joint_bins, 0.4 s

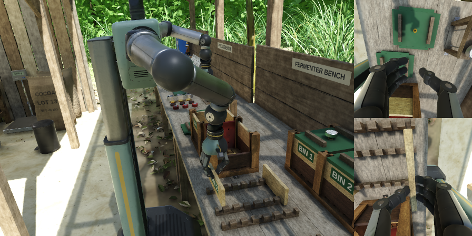R joints 83 78 -117 129 -65 -20 -50, 294 -361 133, -5 0 -100, -99 -11 5, 8, tips 0 -14 144, 23 12 146, 0 11 147, -23 11 146. L joints 111 77 -127 115 -73 -3 -48, 405 432 219, 0 1 -100, 99 10 0, 24, tips 0 22 145, 23 -20 147, 0 -20 147, -23 -20 147. Torso joints 842. Base. Camera 152 -1165 690, 2 93 -38, 99 -6 -8

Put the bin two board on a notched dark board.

166 130 160 158 73 171 168 0 128 128 128 128 128 128 128 128 128 128 128 128 124 128 131 127 129 127 128 48 128 128 128 128 128 128 128 128 128 128 128 128 130 128 128 128
